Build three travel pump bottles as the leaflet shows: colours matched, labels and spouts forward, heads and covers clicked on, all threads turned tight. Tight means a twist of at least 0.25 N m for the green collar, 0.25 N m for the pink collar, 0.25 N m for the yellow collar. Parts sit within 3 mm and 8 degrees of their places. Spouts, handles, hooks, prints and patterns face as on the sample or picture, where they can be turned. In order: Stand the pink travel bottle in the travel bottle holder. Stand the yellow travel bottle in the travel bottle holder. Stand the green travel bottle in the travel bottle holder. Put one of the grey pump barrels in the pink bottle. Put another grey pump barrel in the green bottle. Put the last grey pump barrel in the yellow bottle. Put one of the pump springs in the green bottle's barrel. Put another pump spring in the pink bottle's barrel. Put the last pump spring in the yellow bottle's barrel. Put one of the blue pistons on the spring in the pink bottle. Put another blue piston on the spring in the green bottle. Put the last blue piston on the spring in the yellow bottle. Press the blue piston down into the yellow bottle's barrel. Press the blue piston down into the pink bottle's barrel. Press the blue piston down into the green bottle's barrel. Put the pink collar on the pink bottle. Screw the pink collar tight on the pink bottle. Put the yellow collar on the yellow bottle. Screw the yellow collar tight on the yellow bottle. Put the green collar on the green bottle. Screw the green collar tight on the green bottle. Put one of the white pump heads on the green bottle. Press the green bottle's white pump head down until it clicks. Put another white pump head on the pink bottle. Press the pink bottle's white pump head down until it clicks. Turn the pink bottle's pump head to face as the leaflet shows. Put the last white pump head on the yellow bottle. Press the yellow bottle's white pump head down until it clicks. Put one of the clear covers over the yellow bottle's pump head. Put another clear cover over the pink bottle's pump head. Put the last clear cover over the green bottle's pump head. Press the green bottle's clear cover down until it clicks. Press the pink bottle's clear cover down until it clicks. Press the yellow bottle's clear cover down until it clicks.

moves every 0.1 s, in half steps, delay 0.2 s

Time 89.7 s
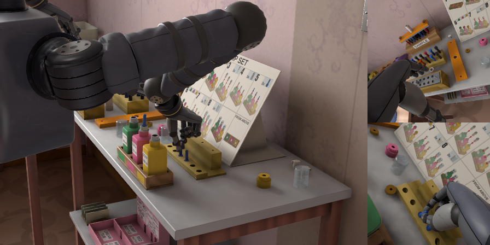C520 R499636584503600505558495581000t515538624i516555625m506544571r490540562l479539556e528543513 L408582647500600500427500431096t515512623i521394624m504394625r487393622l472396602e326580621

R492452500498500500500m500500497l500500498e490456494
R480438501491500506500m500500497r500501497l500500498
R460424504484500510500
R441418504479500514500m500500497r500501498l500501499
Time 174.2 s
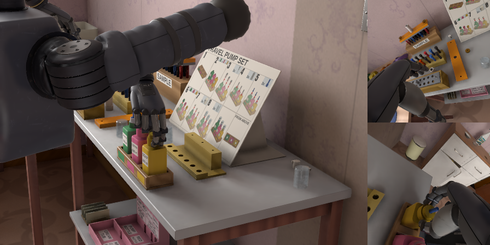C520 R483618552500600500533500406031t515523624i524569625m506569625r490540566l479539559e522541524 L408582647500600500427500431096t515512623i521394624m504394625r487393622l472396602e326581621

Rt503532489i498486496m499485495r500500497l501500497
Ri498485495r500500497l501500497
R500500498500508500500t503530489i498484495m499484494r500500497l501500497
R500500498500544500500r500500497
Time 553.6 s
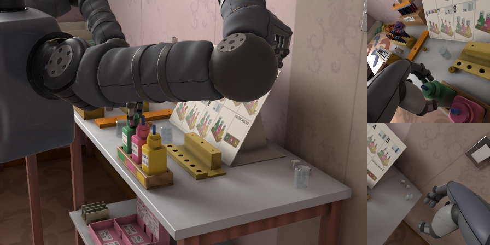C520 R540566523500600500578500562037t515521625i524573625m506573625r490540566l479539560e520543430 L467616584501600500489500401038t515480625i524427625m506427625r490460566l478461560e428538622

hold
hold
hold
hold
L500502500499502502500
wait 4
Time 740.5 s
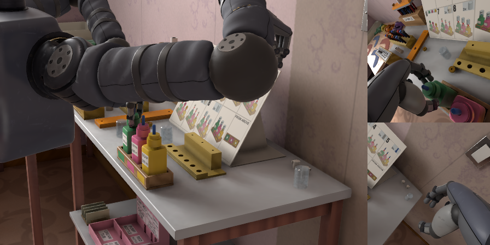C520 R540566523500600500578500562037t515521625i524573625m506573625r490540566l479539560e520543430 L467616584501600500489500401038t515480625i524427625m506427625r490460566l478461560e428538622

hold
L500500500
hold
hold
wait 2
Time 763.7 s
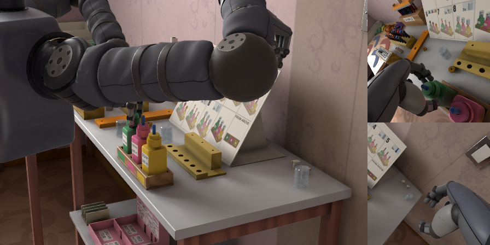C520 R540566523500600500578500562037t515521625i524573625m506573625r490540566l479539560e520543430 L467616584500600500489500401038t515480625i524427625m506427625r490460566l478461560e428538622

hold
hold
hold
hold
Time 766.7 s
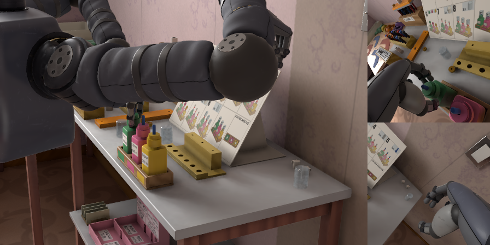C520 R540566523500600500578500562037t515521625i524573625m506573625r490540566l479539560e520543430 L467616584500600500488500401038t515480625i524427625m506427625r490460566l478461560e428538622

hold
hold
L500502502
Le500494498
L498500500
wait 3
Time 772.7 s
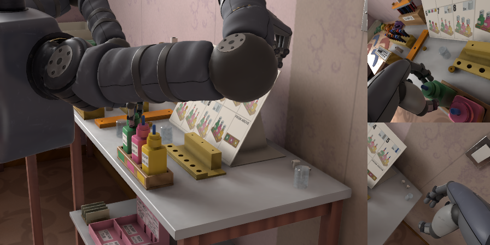C520 R540566523500600500578500562037t515521625i524573625m506573625r490540566l479539560e520543430 L467616584500600499489500401038t515480625i524427625m506427625r490460566l478461560e428538622

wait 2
L498498500
L498498500502502500500
hold
L500500500500500500500
hold
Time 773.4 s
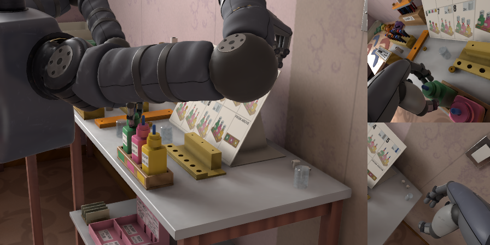C520 R540566523500600500578500562037t515521625i524573625m506573625r490540566l479539560e520543430 L467616584500600500488500401038t515480625i524427625m506427625r490460566l478461560e427537622

hold
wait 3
L500502500
hold
hold
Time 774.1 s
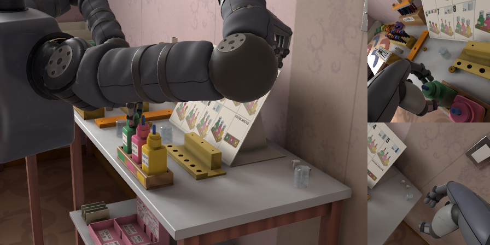C520 R540566523500600500578500562037t515521625i524573625m506573625r490540566l479539560e520543430 L467616584500600500488500401038t515480625i524427625m506427625r490460566l478461560e427537622

hold
hold
hold
L500498500500500502500
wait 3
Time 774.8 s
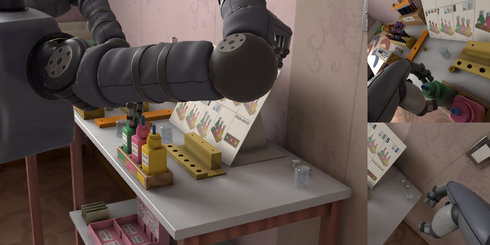C520 R540566523500600500578500562037t515521625i524573625m506573625r490540566l479539560e520543430 L467616584500600500489500401038t515480625i524427625m506427625r490460566l478461560e428538622

hold
hold
L500500498
hold
hold
L498500500
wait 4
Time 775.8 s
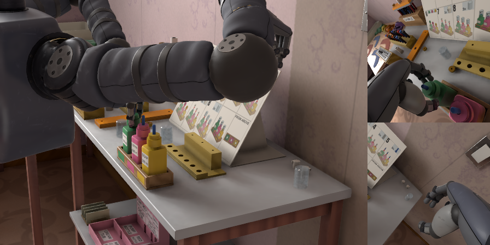C520 R540566523500600500578500562037t515521625i524573625m506573625r490540566l479539560e520543430 L467616584499600500488500401038t515480625i524427625m506427625r490460566l478461560e428537622

L500500500498500499500
L500500502
hold
hold
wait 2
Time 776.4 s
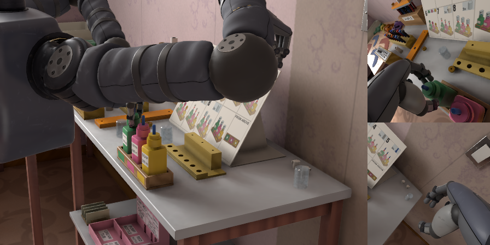C520 R540566523500600500578500562037t515521625i524573625m506573625r490540566l479539560e520543430 L467616584500600499488499401038t515480625i524427625m506427625r490460566l478461560e427538622

hold
L498500500502500500500
hold
hold
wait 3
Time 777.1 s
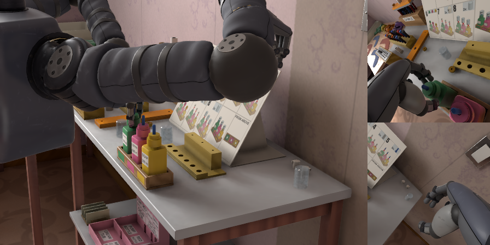C520 R540566523500600500578500562037t515521625i524573625m506573625r490540566l479539560e520543430 L467616584500600500488500401038t515480625i524427625m506427625r490460566l478461560e427538622

L501500498
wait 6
L499500502500500502500
hold
hold
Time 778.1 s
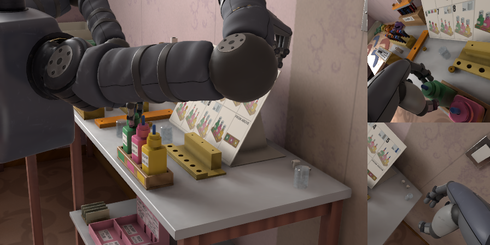C520 R540566523500600500578500562037t515521625i524573625m506573625r490540566l479539560e520543430 L467616584500600500488500401038t515480625i524427625m506427625r490460566l478461560e428538622

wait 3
L500498500
L500498500500500498500
hold
hold
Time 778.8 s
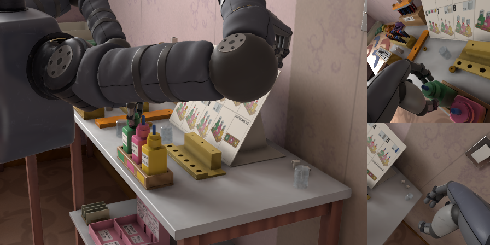C520 R540566523500600500578500562037t515521625i524573625m506573625r490540566l479539560e520543430 L467616584500600500488500401038t515480625i524427625m506427625r490460566l478461560e428538622

hold
hold
hold
L500502498
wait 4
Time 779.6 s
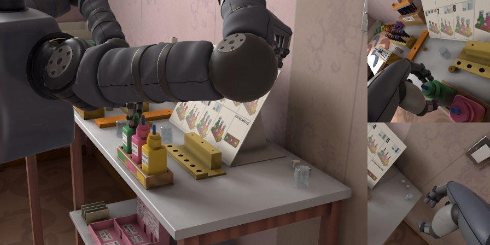C520 R540566523500600500578500562037t515521625i524573625m506573625r490540566l479539560e520543430 L467616584500600500489500401038t515480625i524427625m506427625r490460566l478461560e428538622

hold
hold
L500498502
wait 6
L498500499
hold
hold
hold
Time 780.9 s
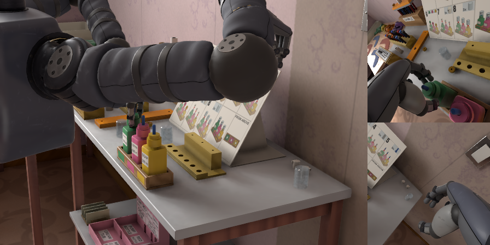C520 R540566523500600500578500562037t515521625i524573625m506573625r490540566l479539560e520543430 L467616584500600500489500401038t515480625i524427625m506427625r490460566l478461560e428538622

hold
hold
L500502500
L502502501
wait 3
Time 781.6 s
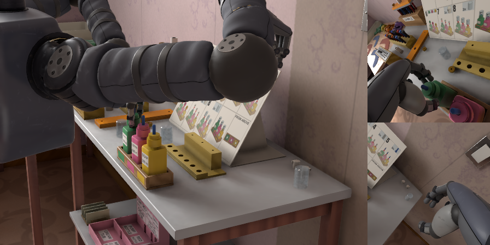C520 R540566523500600500578500562037t515521625i524573625m506573625r490540566l479539560e520543430 L467616584500600500489500401038t515480625i524427625m506427625r490460566l478461560e428538622

hold
hold
L498498499500500502500
hold
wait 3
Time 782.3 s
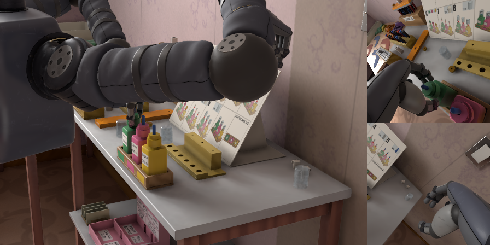C520 R540566523500600500578500562037t515521625i524573625m506573625r490540566l479539560e520543430 L467616584499600500489500401038t515480625i524427625m506427625r490460566l478461560e428538622

hold
hold
L499500502500498498500
hold
L500500500500500500500
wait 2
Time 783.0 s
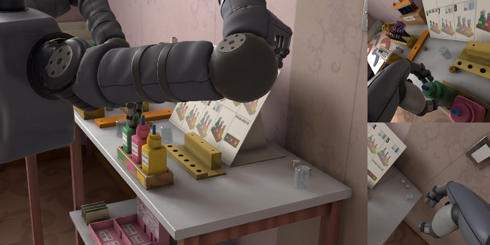C520 R540566523500600500578500562037t515521625i524573625m506573625r490540566l479539560e520543430 L467616584500600500489500401038t515480625i524427625m506427625r490460566l478461560e427538622

hold
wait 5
L500500500500502498500
hold
hold
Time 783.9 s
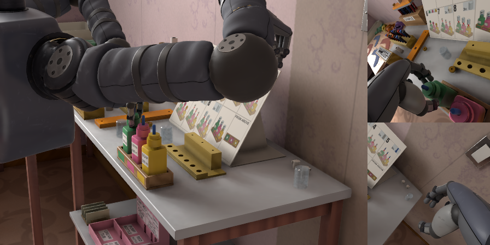C520 R540566523500600500578500562037t515521625i524573625m506573625r490540566l479539560e520543430 L467616584500600500489500401038t515480625i524427625m506427625r490460566l478461560e428538622

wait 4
L500500500500500502500
hold
hold
hold
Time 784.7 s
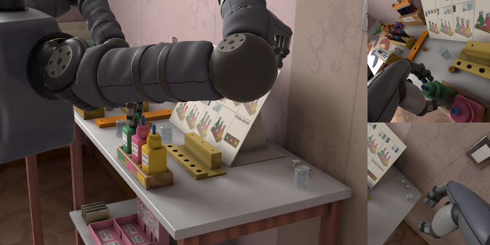C520 R540566523500600500578500562037t515521625i524573625m506573625r490540566l479539560e520543430 L467616584500600500488500401038t515480625i524427625m506427625r490460566l478461560e428538622

hold
L498500499
hold
L500500500500498500500
hold
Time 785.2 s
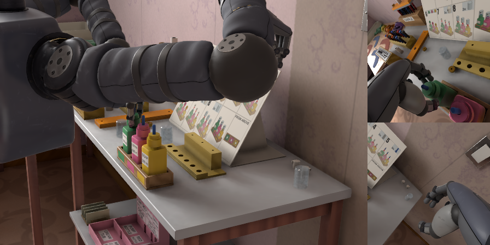C520 R540566523500600500578500562037t515521625i524573625m506573625r490540566l479539560e520543430 L467616584500600500488500401038t515480625i524427625m506427625r490460566l478461560e428538622

hold
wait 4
L498500500500502500500
hold
hold
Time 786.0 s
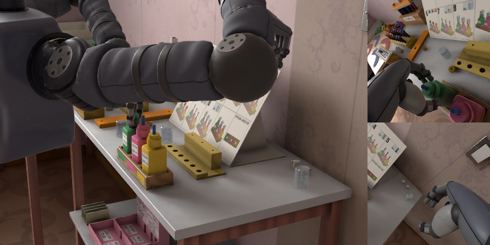C520 R540566523500600500578500562037t515521625i524573625m506573625r490540566l479539560e520543430 L467616584500600500489500401038t515480625i524427625m506427625r490460566l478461560e428538622

L500498500
hold
hold
hold
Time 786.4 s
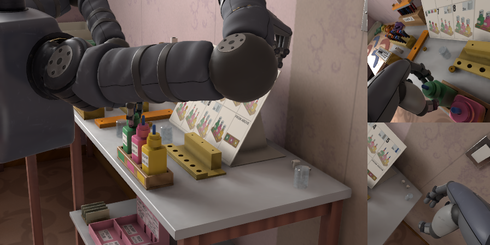C520 R540566523500600500578500562037t515521625i524573625m506573625r490540566l479539560e520543430 L467616584500600500488500401038t515480625i524427625m506427625r490460566l478461560e428538622

hold
hold
hold
L500502502
hold
L500500500
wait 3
L500500500
hold
L500500500498498499500
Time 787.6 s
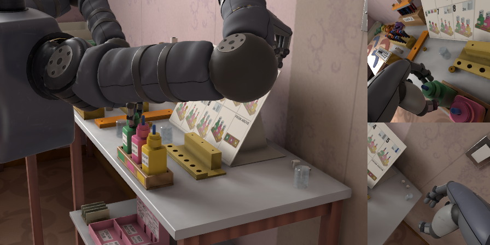C520 R540566523500600500578500562037t515521625i524573625m506573625r490540566l479539560e520543430 L467616584500600500488500401038t515480625i524427625m506427625r490460566l478461560e428538622

hold
L500500500500500500500
hold
hold
hold
